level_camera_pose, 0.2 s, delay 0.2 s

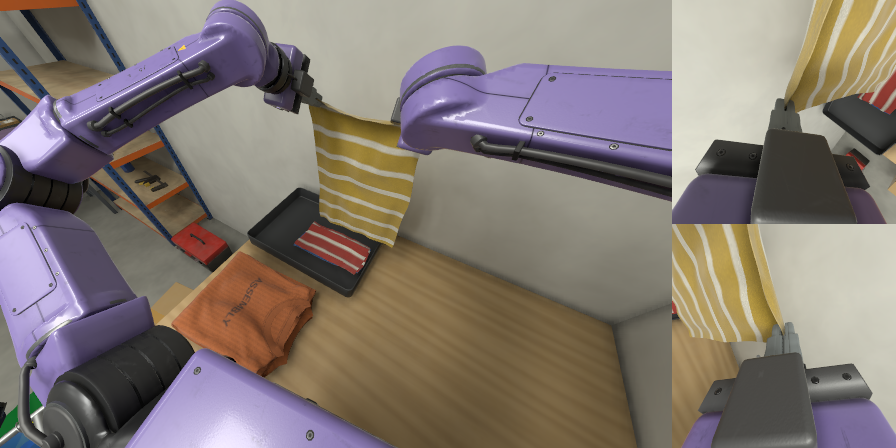R 149 185 418, 21 47 86, 25 -87 42, 5. L -49 182 535, 42 56 71, -28 83 -49, 2. Base. Head 22 48. Camera 1547, 0 74 67, 100 0 0
R537546354521547586525413542005 L488545384542556571472583451002 B500500500 E500500

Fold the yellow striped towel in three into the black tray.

R535549368521545587524412540000 L485548397542557571472582451005
